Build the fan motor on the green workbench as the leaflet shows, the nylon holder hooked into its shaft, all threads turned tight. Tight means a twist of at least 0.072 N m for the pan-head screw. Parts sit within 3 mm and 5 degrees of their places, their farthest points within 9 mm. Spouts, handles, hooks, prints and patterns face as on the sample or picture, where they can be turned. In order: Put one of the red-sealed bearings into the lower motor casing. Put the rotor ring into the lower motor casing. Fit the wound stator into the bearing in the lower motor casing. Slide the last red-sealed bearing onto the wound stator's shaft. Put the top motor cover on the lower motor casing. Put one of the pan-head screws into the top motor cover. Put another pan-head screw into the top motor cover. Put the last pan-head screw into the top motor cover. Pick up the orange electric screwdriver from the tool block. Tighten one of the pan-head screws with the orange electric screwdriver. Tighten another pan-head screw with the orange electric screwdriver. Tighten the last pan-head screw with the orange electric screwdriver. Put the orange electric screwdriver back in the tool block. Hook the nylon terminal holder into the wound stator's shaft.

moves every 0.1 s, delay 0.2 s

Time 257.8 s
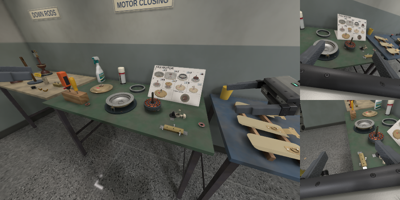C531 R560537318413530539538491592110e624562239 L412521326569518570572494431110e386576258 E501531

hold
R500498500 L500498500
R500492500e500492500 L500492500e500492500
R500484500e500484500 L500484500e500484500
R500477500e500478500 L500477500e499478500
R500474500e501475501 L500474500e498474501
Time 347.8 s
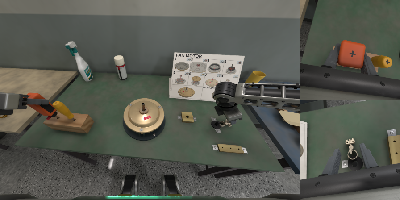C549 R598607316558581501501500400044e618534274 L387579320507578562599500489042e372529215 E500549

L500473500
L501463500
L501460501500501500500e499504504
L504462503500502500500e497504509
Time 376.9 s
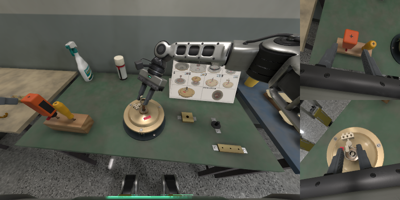C549 R490585323459581458429500570030e572529307 L385561305507578562599500489056e377534201 E500549

R501514500501500499500e499502500
R500517500e497506501
R500519500
R500517500
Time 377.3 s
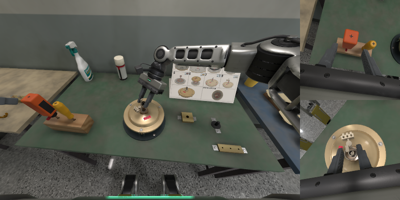C549 R490590323460582460429500571030e572529307 L385560305507578562599500489056e377534201 E500549

R500514500
R499511500
R499507500
R500505499
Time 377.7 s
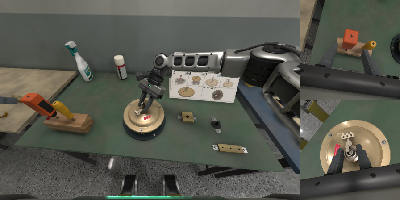C549 R490597323460582460429500571030e571533308 L385560305507578562599500489056e377534201 E500549

hold
hold
R500500500
hold
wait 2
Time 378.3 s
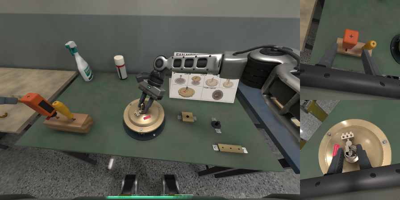C549 R490598323460582459429500571030e571534308 L385560305507578562599500489056e377534201 E500549

R500500500500500500514
R500501500
hold
hold
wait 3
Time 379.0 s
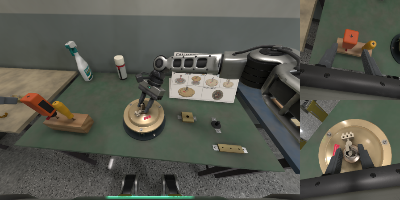C549 R490598323460582459429501571044e571534308 L385560305507578562599500489056e377534201 E500549

hold
R502495502
R505489505
R510481508500501500500
R515475509500503500500
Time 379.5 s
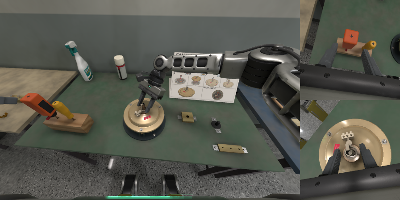C549 R491597323460582460429500571044e571534307 L385560305507578562599500489056e377534201 E500549

R521474504501507499500
R526476497501511499526
R530479492501515499500e540480483
R533482488501517499500
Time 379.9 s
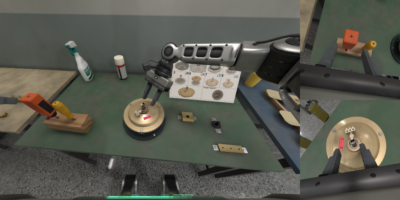C549 R498587326458583464435500576050e577528306 L385560305507578562599500489056e377534201 E500549

R535485486501517499500
R534488486500516499500
R526493489500513499500
R517496493500508499500
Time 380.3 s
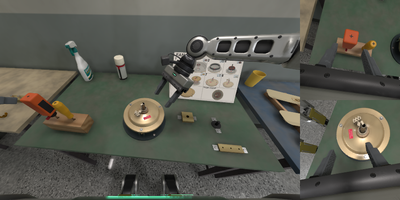C549 R511580321452584475453499588070e597521296 L385560305507578562599500489056e377534201 E500549

R508498497500504499500
hold
hold
hold
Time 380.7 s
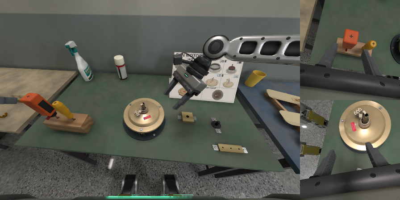C549 R519577318450585482466500594070e606519288 L385560305507578562599500489056e377534201 E500549

hold
hold
hold
hold
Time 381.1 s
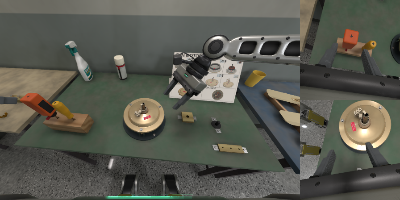C549 R519577318450585482466500594070e606519288 L385560305507578562599500489056e377534201 E500549

hold
hold
hold
hold
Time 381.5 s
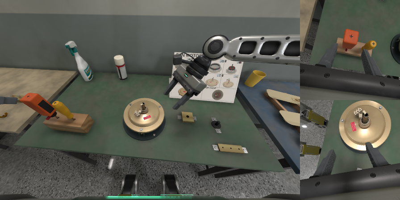C549 R519577318450585482466500594070e606519288 L385560305507578562599500489056e377534201 E500549

done
